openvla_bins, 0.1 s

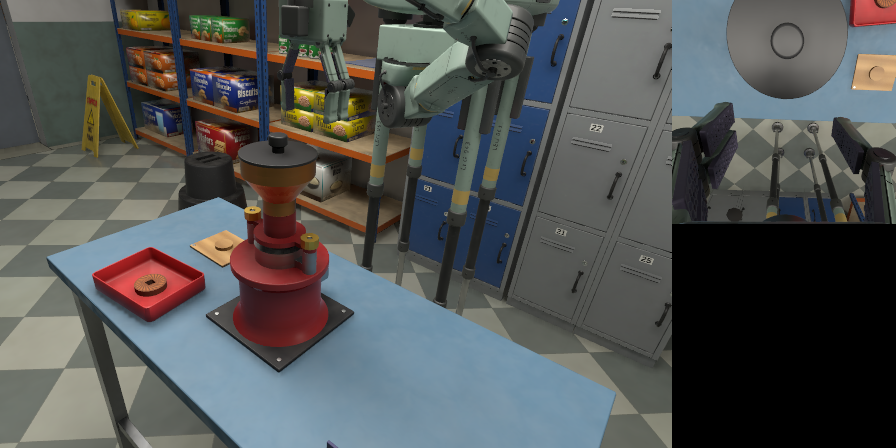R -38 -178 642, -5 89 46, -78 -32 53, 84. Camera 512, 5 -88 -47

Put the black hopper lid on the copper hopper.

139 124 141 128 128 128 255
